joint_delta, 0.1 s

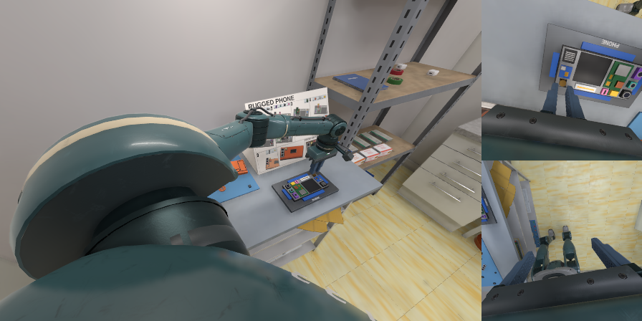R joints 121 41 -89 119 -59 97 -100, 328 -130 370, 0 0 -100, 0 -100 0, 110. L joints 69 34 -76 50 75 -80 -82, 592 332 50, 0 0 -100, -99 12 0, 16. Torso joints 479. Base. Head 58 43. Camera 73 70 563, 39 62 -68, 85 -53 0

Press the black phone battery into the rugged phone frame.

R500500500501500500501500 L501529504552500486522540 B500500500
